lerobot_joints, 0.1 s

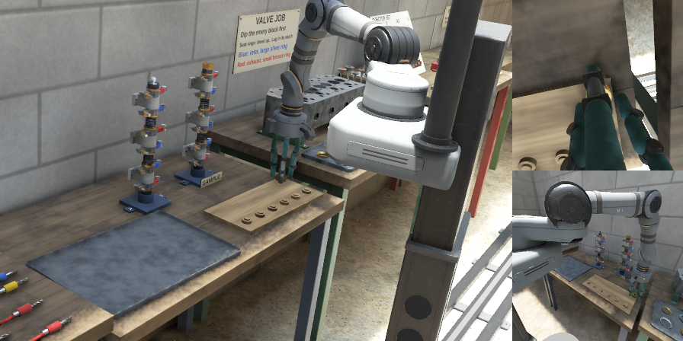R joints 71 -32 78 87 -4 17 -61, 412 -391 29, 1 -1 -100, 31 -95 1, 46. Torso joints 835. Base. Camera -172 1478 812, 31 -87 -37, -92 -38 12
{"j1.pos": 70.7, "j2.pos": -31.7, "j3.pos": 77.5, "j4.pos": 87.1, "j5.pos": -4.4, "j6.pos": 17.3, "j7.pos": -61.2, "grip.pos": 36, "t1.pos": 834.8, "forward.pos": 0.0, "left.pos": 0.0, "turn_left.pos": 0.0}

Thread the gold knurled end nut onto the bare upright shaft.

{"j1.pos": 70.6, "j2.pos": -31.7, "j3.pos": 77.6, "j4.pos": 87.0, "j5.pos": -4.5, "j6.pos": 17.4, "j7.pos": -61.2, "grip.pos": 16, "t1.pos": 834.8, "forward.pos": 0.0, "left.pos": 0.0, "turn_left.pos": 0.0}
